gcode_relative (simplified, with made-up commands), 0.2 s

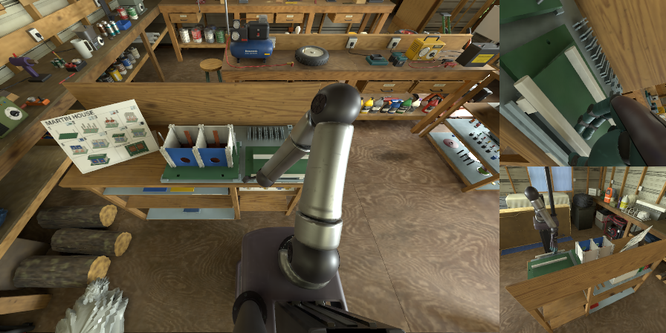R 465 31 57, 6 -37 -93, 100 2 5, 24, tips 15 27 124, 24 66 125, 6 67 125, -10 40 66, -21 39 60. Base. Head 0 56. Camera 14 154 808, 56 0 -83, 0 -100 0

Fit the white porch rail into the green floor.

G91 G1 X0.0 Y0.0 Z0.0 A0.0 B0.0 C0.0 S16.8
M100 (thumb) -0.1 4.2 0.0
M100 (index) 0.0 -4.0 0.0
M100 (middle) 0.0 -3.4 0.0
